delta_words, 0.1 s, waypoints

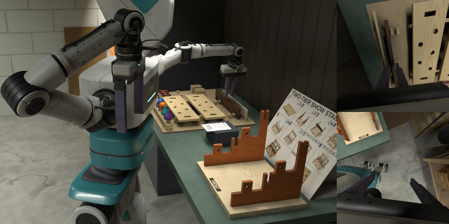R -94 415 981, 0 100 0, -23 0 -97, 128. L 337 686 1987, -6 98 20, -97 0 -26, 20. Base. Camera 786, 1 37 93, 100 -2 0

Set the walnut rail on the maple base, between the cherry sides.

R right 0 L left 1 down 19 away 4 tipaway 0
